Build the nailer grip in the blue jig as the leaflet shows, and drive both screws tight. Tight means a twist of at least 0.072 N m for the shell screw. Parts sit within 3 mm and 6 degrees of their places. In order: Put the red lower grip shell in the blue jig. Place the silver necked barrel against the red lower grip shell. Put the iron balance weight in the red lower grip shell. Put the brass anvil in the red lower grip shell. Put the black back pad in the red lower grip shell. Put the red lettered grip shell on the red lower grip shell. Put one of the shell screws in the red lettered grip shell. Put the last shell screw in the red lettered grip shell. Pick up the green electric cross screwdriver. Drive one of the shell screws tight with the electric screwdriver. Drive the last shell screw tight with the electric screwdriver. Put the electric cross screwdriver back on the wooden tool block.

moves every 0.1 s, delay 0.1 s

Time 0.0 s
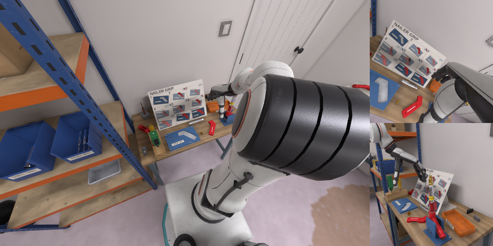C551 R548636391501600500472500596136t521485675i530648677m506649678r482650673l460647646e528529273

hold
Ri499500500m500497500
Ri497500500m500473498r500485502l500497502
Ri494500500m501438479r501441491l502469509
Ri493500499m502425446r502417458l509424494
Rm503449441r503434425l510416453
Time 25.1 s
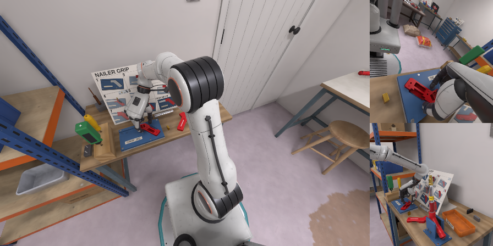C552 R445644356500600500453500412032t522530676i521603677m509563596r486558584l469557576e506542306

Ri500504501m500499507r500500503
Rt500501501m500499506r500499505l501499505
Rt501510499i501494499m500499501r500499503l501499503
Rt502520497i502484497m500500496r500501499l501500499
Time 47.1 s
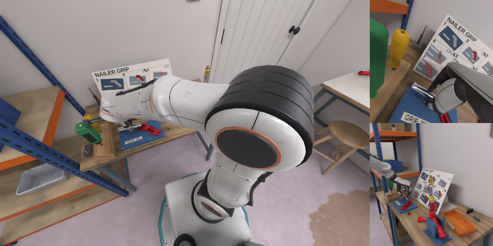C552 R426638351496600500469499595007t521547676i522586678m510564589r486561579l469559572e523530272

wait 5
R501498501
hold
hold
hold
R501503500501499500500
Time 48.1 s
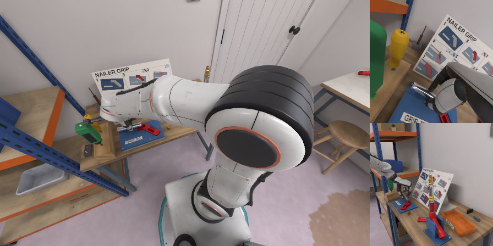C552 R426638352496600500469499595007t521547676i522586678m510564589r486561579l469559572e523530272

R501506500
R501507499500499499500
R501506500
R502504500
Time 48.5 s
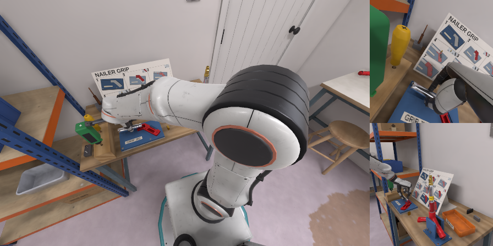C552 R426641352497600500468499595007t521547676i522586678m510564589r486561579l469559572e522530273

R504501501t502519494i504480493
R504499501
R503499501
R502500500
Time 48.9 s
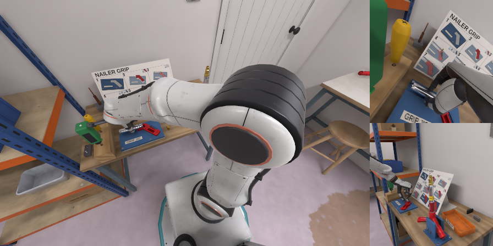C552 R427642352497600500468499595007t521547676i523586678m510564589r486561579l469559572e521531273

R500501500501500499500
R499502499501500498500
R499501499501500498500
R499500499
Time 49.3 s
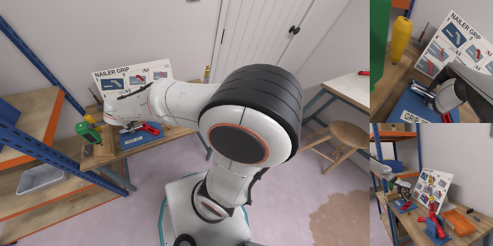C552 R426643352498600501468499595007t521547676i523586678m510564589r486561579l469559572e520531274

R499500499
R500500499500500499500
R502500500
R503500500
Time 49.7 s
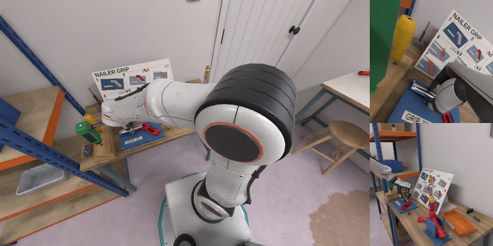C552 R426644352500600501468499595007t521547676i523586678m510564589r486561579l469559572e519531274

Rt503518495i502480493
R502500500
R501500500
hold
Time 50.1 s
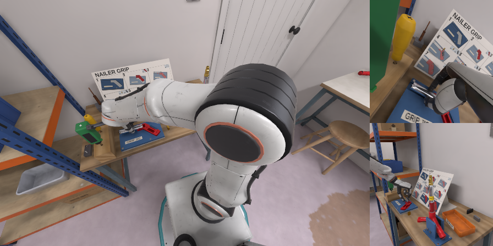C552 R426644352500600501468499595007t522547677i523586678m510564589r486561579l469559572e520531274

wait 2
Rt501509498i501490497
Rt500499500i500499500
Ri500501500
Rt500499500i500501500
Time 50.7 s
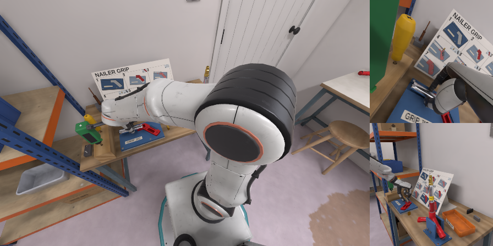C552 R426644352500600501468499595008t522546677i522586678m510564589r486561579l469559572e520531274

Rt500498500i500502500
Rt500497500i500503500
Rt500491500i499509500m500497504r500498505l501498504
Rt500490500i499511500m500499505l500498504
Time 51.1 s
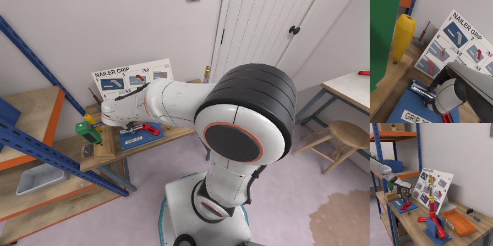C552 R426644352500600501468499595011t522544677i522588678m510564589r486561579l469559572e520531274

Rt500491499i499510499m499499510r500497509l501497508
Rt499494500m499500507r500499506l500499505
R501500500i500499500r500500505l500500504
Ri500496501m500500503r500500503l501500502
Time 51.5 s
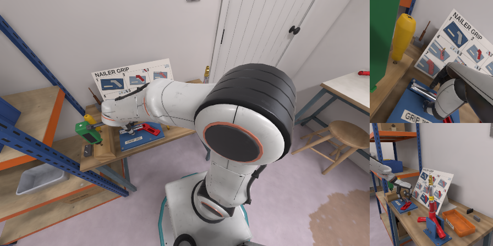C552 R426644352500600501468499595026t522534676i521600677m509562599r486558589l469556580e519531274

Rt500499500m500500503r500500503l501499503
Rt500500501m500500503l501500502
Rm500500503r500499502l500500502
R501494500t500499500i500497499m500500503
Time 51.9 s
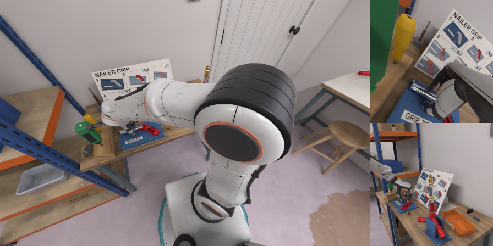C552 R426644352500600501468499595025t521534676i521597679m509562602r486558592l470556583e519531274

R501484500t500502500i500499500
R500475500t500503500
R500472499t500503500
R501479500
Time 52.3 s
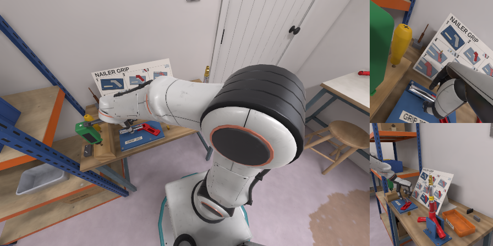C552 R426638352500600501468499595023t521535677i522596678m509562605r486557594l469556584e522530273

R501490500
hold
hold
hold
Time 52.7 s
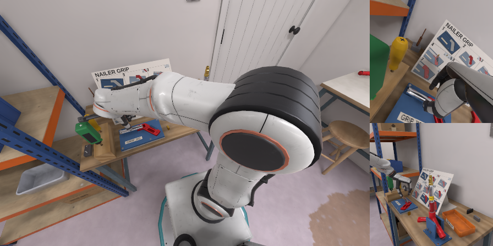C552 R426633352500600501468499595021t521536677i522596679m509562605r486557594l469556584e524530272

B500497500
B501488500
B502475500
B504462500
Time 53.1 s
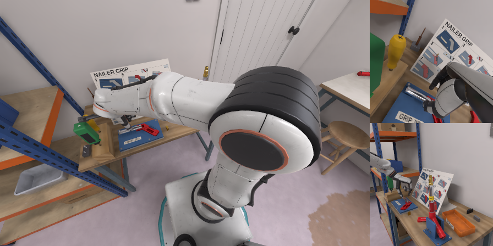C552 R428633353501600501468499595021t521536677i522596679m509562605r486557594l469556584e524530272

R502499500500500501500 B505452500
R501499500 B506444500
B506440500
B506437500
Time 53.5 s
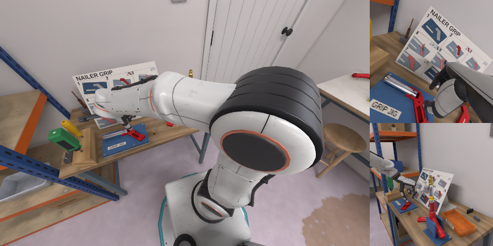C551 R428633359500600502469499595021t521536677i522596679m509562605r486557594l469556584e522530276

B506438500
B506442500
B505450500
B504458500
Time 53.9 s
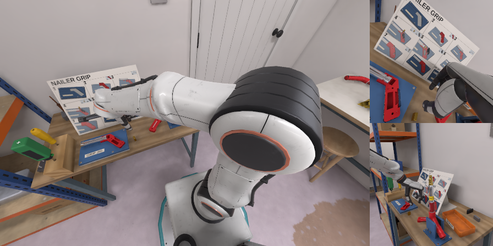C551 R427636353500600501468499595021t521536677i522596679m509562605r486557594l469556584e522534271

B503470499
B502483499
hold
hold
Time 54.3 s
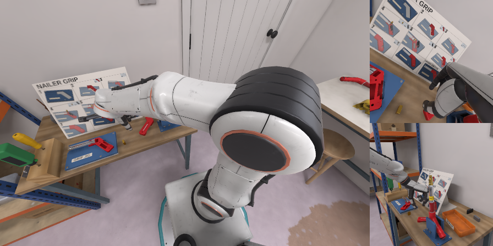C552 R422631352499600501468499595021t521536677i522596679m509562605r486557594l469556584e519528271

hold
hold
hold
R503489508500496500500t500496500i500504500
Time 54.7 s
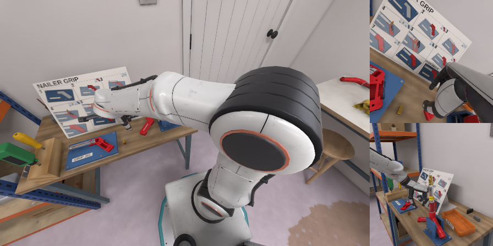C551 R425637356500600501468499595021t521536677i522596679m509562605r486557594l469556584e522535276

R504478517500491500500t500490500i500510500
R506468525500487500500
R508465529500485500500
R510464532500485501500
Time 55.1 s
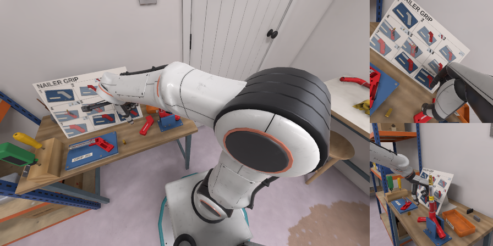C551 R426628364500600501454499589035t521527677i522606679m509562605r486557594l469556584e524535275

R510466532500485501500
R512469532500485500500
R515473533500484500500
R517478535500484501500
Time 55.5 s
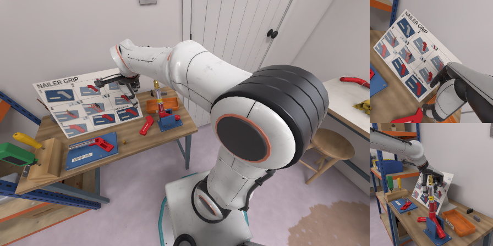C551 R431614378500600501435499576036t521527677i522606679m509562605r486557594l469556584e523535277

R521485538500484501500
R524492542500483500500
R526504544500482500500
R526514544500482500500
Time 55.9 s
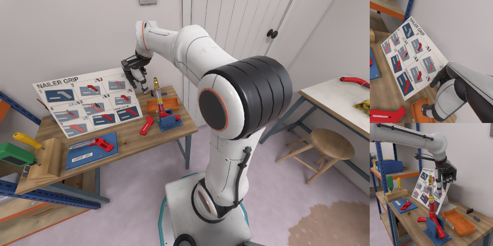C551 R440608395500600501418500557036t521527677i522606679m509562605r486557594l469556584e519536287

R525522543500482501500
R523527542500483501500
R521530540500483500500
R519532539501483500500
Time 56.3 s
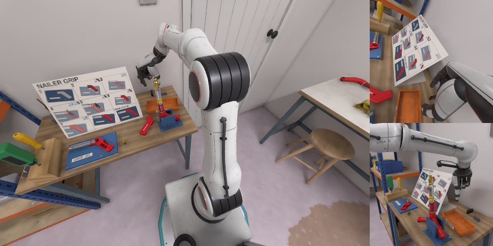C551 R450618414499600500406499533036t521527677i522606679m509562605r486557594l469556584e515543307

R518532538501483500500
R516531537500483500500
R513528533500485500500
R510525529500487500500
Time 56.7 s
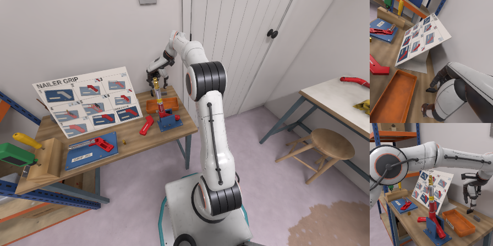C551 R457632431499600500400499507036t521527677i522606679m509562605r486557594l469556584e514558330

R508520523501489500500
R507516518500491500500
R504508510500495500500
R501503503
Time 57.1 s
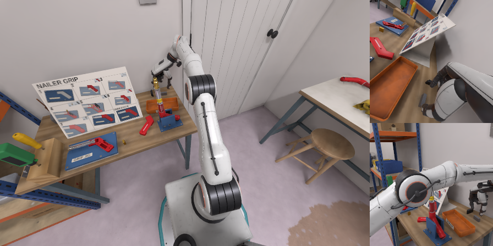C551 R460641440499600500400499491036t521527677i522606679m509562605r486557594l469556584e513577346

hold
R500499499
hold
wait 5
R500498499
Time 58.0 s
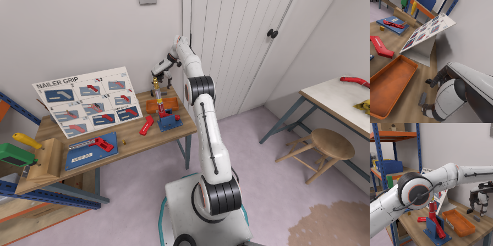C551 R460641440499600500400499491036t521527677i522606679m509562605r486557594l469556584e513579347

hold
hold
hold
R501501498504498501500
R501504497507497501500
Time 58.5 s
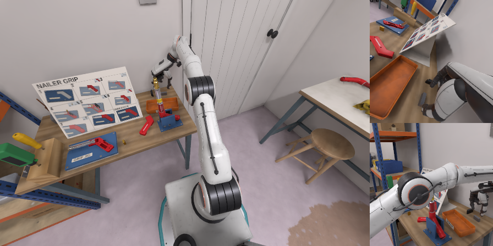C551 R460641440499600500400499491036t521527677i522606679m509562605r486557594l469556584e513579347

R502504496509497501500
R502506497510496501500
R501509497508496501500
R501513498505497501500
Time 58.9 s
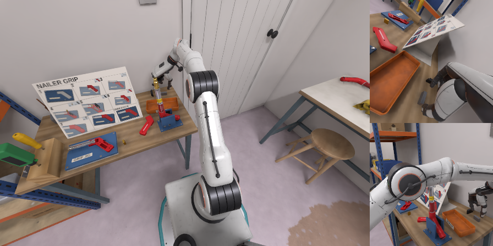C551 R460643440498599512401499486036t521527677i522606679m509562605r486557594l469556584e514570341

R501514499503499501500
R501512499
R500509499
R500508499
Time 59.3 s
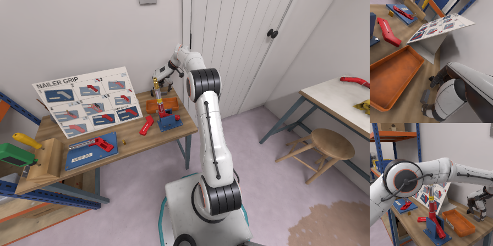C551 R460649440496598517401499484036t521527677i522606679m509562605r486557594l469556584e514568340

hold
R501500499
hold
hold
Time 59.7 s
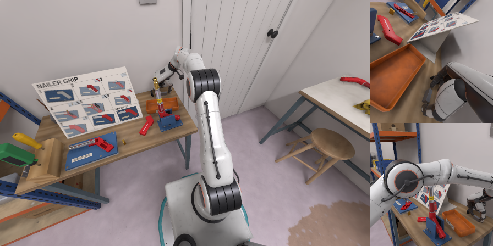C551 R460651440496598517401499484036t521527677i522606679m509562605r486557594l469556584e514568340

hold
Rt500507500i500493500
hold
Rt500506500i500493500
Rt500505500i500493500
Rt500504500i500493500
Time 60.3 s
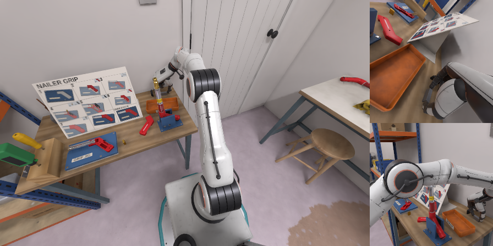C551 R460651440496598517401499484026t521533677i522600679m509562605r486557594l469556584e514568340

Rt500499500i499496499
Rt500505499i500493498m500500499r500500499l501500499
Rt501512497i501488497m500500496r500500496l501501496
Rt501517496i502485496m500500495r500500496
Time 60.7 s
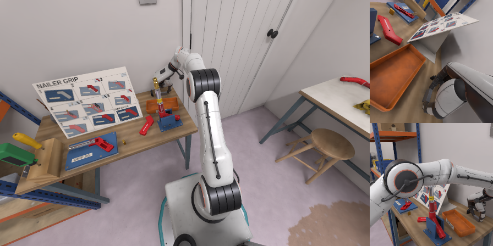C551 R460651440496598517401499484024t521533677i521595678m509562605r486557593l470556584e514568340

Rm500500495r500500496l501501496
Rt501516497i502484496m500500496r500500496l501501497
Rm500500496r500500496l501501497
Rm500500496r500501496l500501497
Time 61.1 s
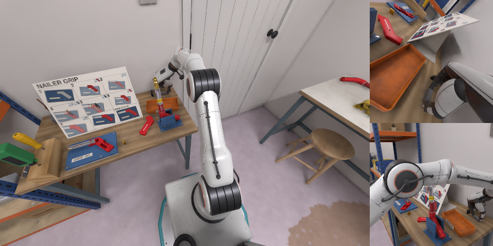C551 R460651440496598517401499484022t521535676i521595678m509562599r486557588l470557579e514568340

Rm500500496r500501496l500500497
Rm500500496r499501496l500501497
R500494499m500500496r499501496l500501497
R500485499
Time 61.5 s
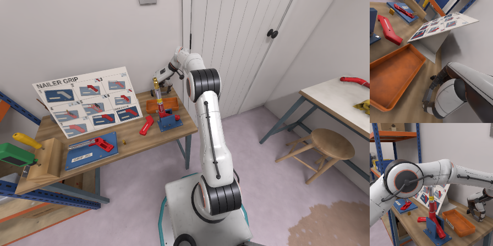C551 R460651440496598517401499484022t521535677i521595678m510562593r486558583l470558575e514568340

R498474494m500501497r500502498l500501498
R494466487500501500500
R489462478499502500500
R486460471498503501500
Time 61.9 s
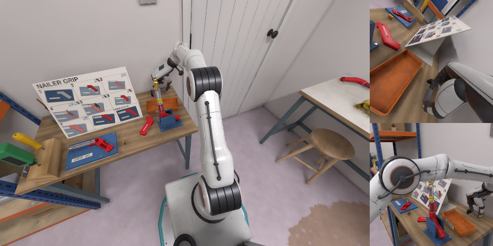C551 R459642438496598518401499484023t521535677i521595678m510563589r486560580l469560572e514564336

R484460466498503501500
R483461464498504501500
R481464463498504501500
R480468461498504501500
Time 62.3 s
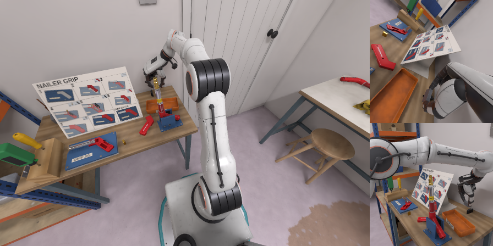C551 R452625424496599516401497490023t521535677i521595678m510563589r486560580l469560572e514552323

R478471458497505501500
R477474457497506502500
R476480456498506502500
R476486455497506502500
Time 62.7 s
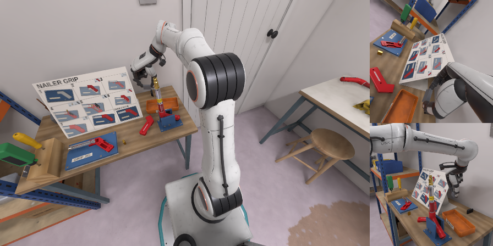C551 R442613407495599513400495498023t521535677i521595678m510563589r486560580l469560572e515543307

R474491454497506502500
R474496453497507502500
R473501452497507502500t500516496m500501500r499501499
R473506454497507502500
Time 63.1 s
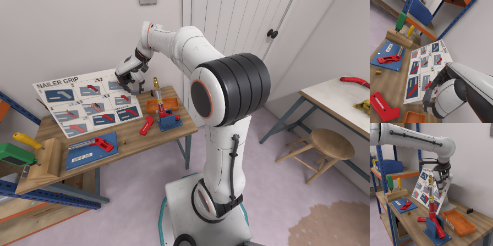C551 R431610387494599510401493508023t521535677i521595678m510563589r486560580l469560572e517538292

R473510456497508502500
R474514456498508502500
R474517457498508502500
R475520458497508502500
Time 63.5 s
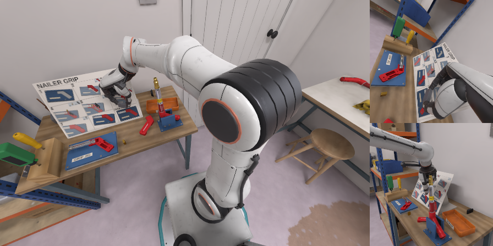C551 R418614367493599507402491520023t521535676i521595678m510564589r485561579l469560572e520535282

R475522459497508502500
R474523459497509502500
R474523460497509502500
R475523461497509502500
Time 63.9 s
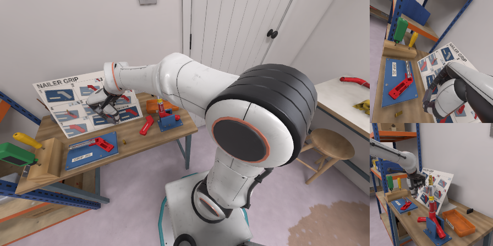C551 R407624349492600504406491533023t520535676i521595678m510564589r485561579l469560572e522535277

R477521464498509502500
R480520469498508501500
R486519479498505501500
R493520489
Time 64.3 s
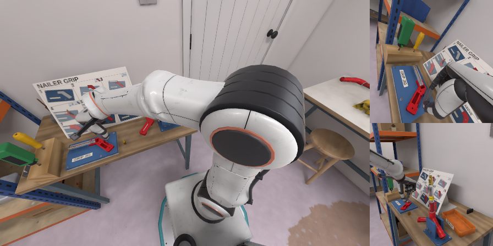C551 R397629333490600501412491547023t520535676i521595678m510564589r485561579l469560572e519531275

R499516496499501501500
R501507499
hold
hold
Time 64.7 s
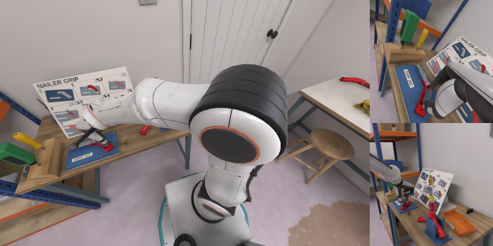C551 R395636330490599500413491549023t520535676i521595678m510564589r485561579l469560572e517531276

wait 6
R501499500
hold
hold
R501503501
R501506501499499500500
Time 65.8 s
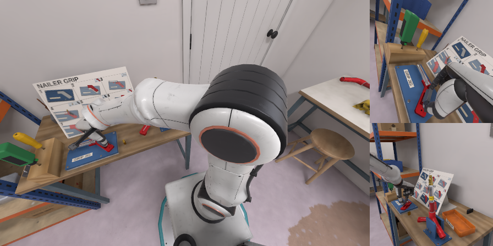C551 R395636330489599500413491549023t520535676i521595678m510564589r485561579l469560572e517531276

R500506500
R500504500
R500504500
R501503500
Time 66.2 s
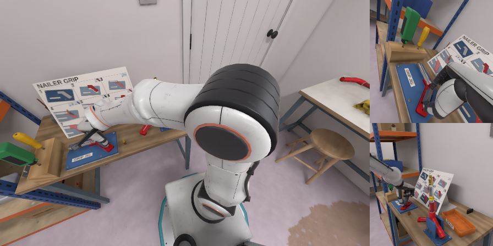C551 R395639330490599499413491548023t520535676i521595678m510564589r485561579l469560572e515531277

R503502499502500499500
R503500498504500498500
R502499497506500497500
R501499497508501495500
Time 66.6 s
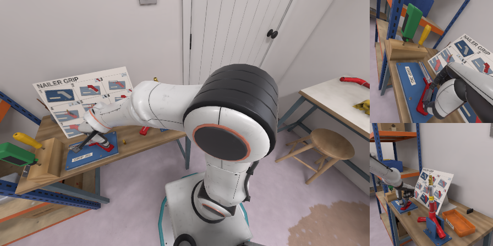C551 R395640330491600502413491548023t520535676i521595678m510564589r485561579l469560572e515531277

R500500497509501495500
R499500496509500495500
R499501496508500495500
R499501498507500495500
